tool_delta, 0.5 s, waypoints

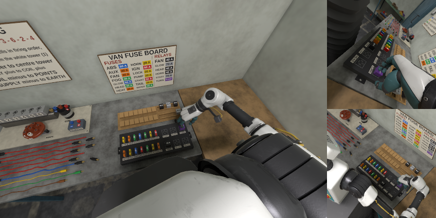R 127 642 342, -1 100 0, -98 -1 -22, 32, tips 15 23 124, 24 70 125, 7 70 124, -10 41 65, -22 39 59. Base. Head -25 55. Camera 720, 0 82 57, 100 0 0

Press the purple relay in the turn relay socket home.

R500495519502500500503t500500500i500503502m500503502r500500501l500500500 B500500500
